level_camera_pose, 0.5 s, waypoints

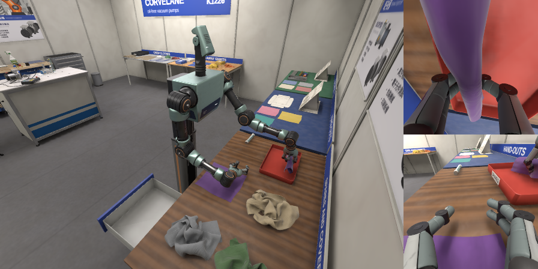R 257 866 923, 51 31 80, 84 0 -54, 60, tips 0 -39 146, 12 37 146, -12 37 146. L 612 873 964, 24 96 11, -82 14 56, 0, tips 0 10 143, 12 -2 145, -12 -3 146. Base. Camera 1716, -1 55 84, 100 2 0
R564716481551531580584500446060t500500500i500500500m500500500 L653718491524596511418514556000t500500500i500500500m500500500 B500500500

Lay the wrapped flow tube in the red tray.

Ri500501500 L650721492521597511418511556000t500492497i500507497m500508497
